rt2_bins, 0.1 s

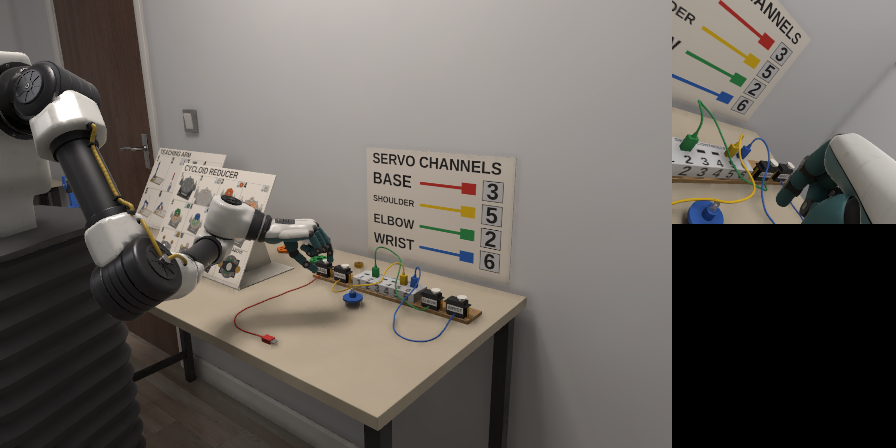R 331 -495 121, 24 -43 -87, 40 -77 49, 13, tips 15 27 124, 15 66 125, 7 44 74, -10 40 66, -22 39 59. Base. Camera -613 -915 492, 89 36 -27, 37 -93 -4

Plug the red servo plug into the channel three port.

0 116 135 124 120 147 137 219 128 128 128 128 128 128 128 128 128 128 128 128 128 128 128 128 128 128
